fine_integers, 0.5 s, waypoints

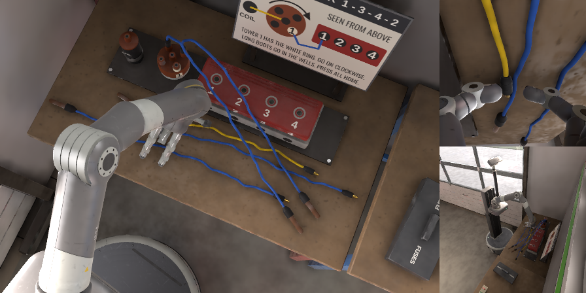R 614 188 15, -15 30 -94, -96 -29 6, 29, tips 0 -27 158, 30 124 157, 0 25 160, -30 125 157. Base. Camera 360 -190 1507, 19 13 -97, 58 -81 0
61427,18764,1535,-23631,17784,4536,2877,0,-2712,15779,3034,12423,15682,0,2495,16024,-3034,12450,15670,0,0,0

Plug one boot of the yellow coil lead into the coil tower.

60938,18659,1469,-23653,17797,4562,2903,0,-2711,15770,3034,12371,15735,0,2494,15961,-3034,12451,15667,0,0,0
